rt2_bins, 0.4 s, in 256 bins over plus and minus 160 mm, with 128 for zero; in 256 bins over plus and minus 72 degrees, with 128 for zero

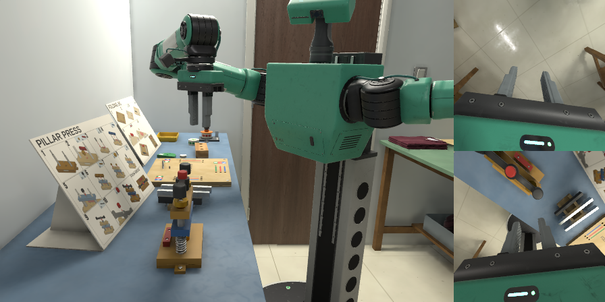R 528 67 298, 0 0 -100, 30 -95 0, 31. L 263 799 253, -1 0 -100, -96 -26 1, 42. Base. Camera 923 797 431, -53 -81 -24, -84 54 2

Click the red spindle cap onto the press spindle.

1 128 128 128 128 128 128 184 128 128 128 128 128 128 158 128 128 128
